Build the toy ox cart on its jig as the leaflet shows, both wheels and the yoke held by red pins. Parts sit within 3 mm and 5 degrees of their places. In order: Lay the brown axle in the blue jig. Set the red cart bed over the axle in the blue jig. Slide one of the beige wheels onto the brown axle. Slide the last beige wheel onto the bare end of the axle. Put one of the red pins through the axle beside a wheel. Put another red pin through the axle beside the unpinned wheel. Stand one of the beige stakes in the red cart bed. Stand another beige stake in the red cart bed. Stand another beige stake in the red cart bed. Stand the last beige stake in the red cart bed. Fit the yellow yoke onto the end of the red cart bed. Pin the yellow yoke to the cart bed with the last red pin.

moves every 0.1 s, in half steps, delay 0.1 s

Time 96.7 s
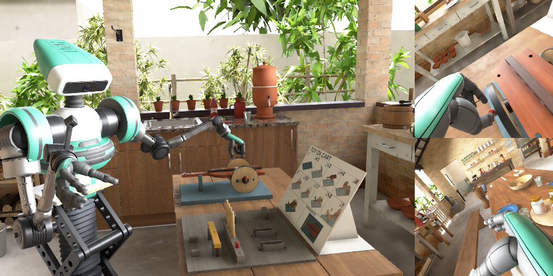C511 R438564443589535471472492404096t515488623i521606624m504606625r487607622l472604602e361620510 L533615698500598482400498491010t515471624i515435625m506456572r490460565l478461559e435594676

L498490501494500496500m500500502
L500496500497500499500m500500502
hold
hold
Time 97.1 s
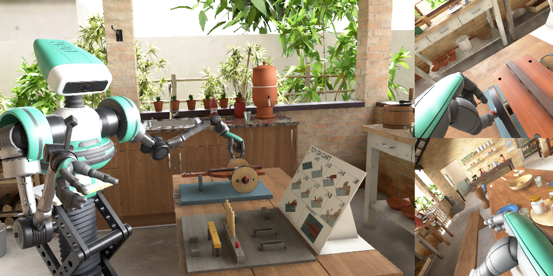C511 R438564443589535471472492404096t515488623i521606624m504606625r487607622l472604602e361620510 L533614698502598480400500491010t515471624i515435625m506457574r490460566l479461559e435594676

L498500501
L498502501
L499510503493500499500
L499520503484500498500
L499528503480500498500
L499530503481500497500
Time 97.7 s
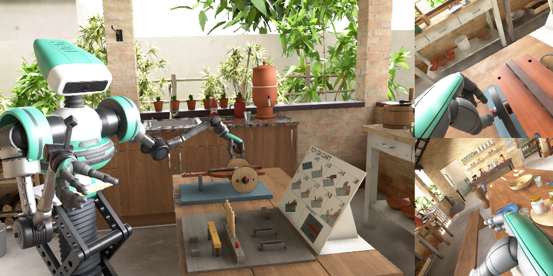C511 R438564443589535471472492404096t515488623i521606624m504606625r487607622l472604602e361620510 L533616698503596473400500491010t515471624i515435625m506457574r490460566l479461559e436595675

L499532503488500498500
L498532501493500499500
L502522499
L504508500
